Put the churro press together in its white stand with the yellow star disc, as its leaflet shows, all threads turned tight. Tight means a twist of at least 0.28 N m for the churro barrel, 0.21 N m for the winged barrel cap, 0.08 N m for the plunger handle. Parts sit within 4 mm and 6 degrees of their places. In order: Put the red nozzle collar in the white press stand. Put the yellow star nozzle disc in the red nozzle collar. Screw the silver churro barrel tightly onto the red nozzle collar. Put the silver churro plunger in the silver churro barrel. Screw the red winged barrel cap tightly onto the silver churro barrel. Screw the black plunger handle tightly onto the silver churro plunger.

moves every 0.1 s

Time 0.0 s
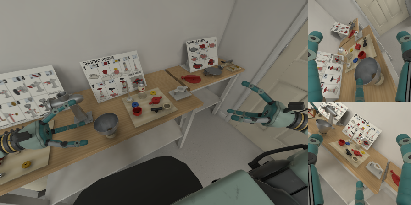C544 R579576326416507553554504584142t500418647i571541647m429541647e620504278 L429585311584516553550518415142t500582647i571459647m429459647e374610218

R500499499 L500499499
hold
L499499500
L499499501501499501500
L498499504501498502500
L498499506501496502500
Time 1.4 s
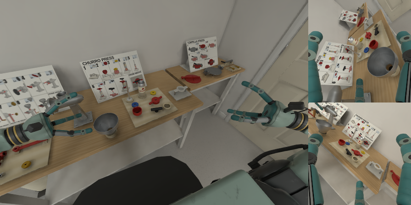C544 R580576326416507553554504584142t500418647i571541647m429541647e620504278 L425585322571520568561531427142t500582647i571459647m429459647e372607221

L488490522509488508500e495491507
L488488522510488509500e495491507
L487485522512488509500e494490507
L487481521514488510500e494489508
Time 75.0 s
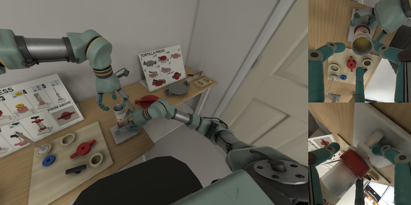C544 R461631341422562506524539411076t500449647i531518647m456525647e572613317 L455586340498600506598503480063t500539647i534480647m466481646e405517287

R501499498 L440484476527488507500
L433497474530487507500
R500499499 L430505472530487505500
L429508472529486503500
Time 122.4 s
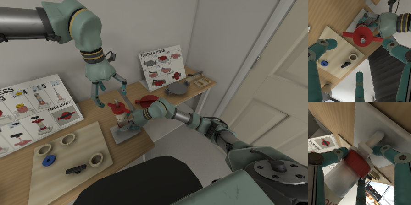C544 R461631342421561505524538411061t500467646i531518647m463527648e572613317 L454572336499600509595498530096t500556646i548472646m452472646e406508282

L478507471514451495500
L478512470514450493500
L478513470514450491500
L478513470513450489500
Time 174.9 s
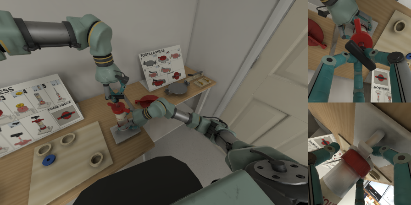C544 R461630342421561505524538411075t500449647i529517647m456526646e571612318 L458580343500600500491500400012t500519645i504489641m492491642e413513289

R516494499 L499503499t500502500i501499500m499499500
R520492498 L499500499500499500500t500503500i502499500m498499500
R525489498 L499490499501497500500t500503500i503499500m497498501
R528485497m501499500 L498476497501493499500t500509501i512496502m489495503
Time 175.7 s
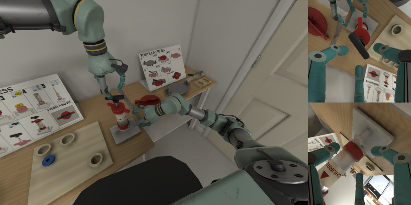C545 R473624339421561505524538411074t500449647i529517647m456525646e583608314 L453569337501600508509508401056t500539646i528482646m470482646e405507279

R529475496 L496472459526476493500t500499500m497499500
R525478497 L496478460526478491500
R519483498 L497483467521482491500
R514487498 L498487475516487493500
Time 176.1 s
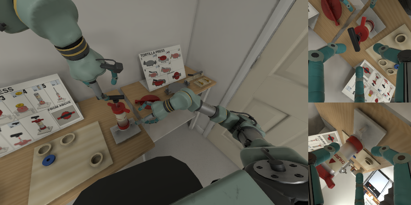C544 R486615340421562506524538411074t500449647i529517647m456525646e595600315 L456558328503593536533533411059t500538646i532481646m468481646e396500268

R509492499 L499492484509492495500
hold
hold
hold
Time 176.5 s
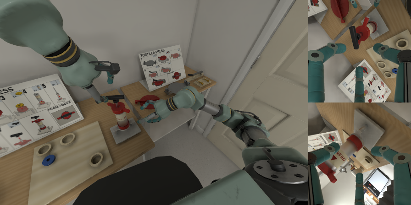C544 R488613340421561505524538411074t500449647i529517647m456525646e597599315 L456557325504590543540538417060t500538646i532481646m467481646e393499264

hold
hold
hold
hold
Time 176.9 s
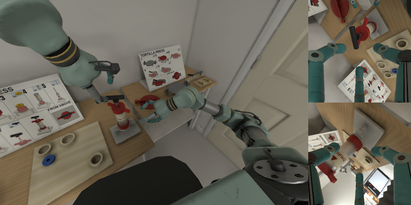C544 R488613340421561505524538411074t500449647i529517647m456525646e597599314 L456557325505590543541538417060t500538646i532481646m467481646e393499264

hold
hold
hold
hold
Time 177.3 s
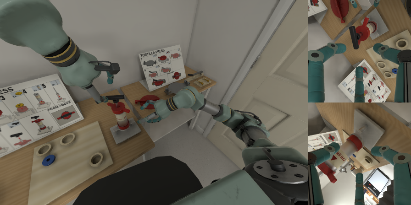C544 R488613340421561505524538411074t500449647i529517647m456525646e597599314 L456557325505590543541538417060t500538646i532481646m467481646e393499264

done
